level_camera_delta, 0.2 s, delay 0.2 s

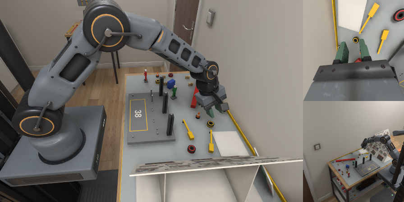R 256 450 441, 40 91 -12, -86 33 -38, 32. Base. Camera 609, 0 67 74, 100 -1 0

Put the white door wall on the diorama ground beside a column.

R578514405505548482500 B500500500
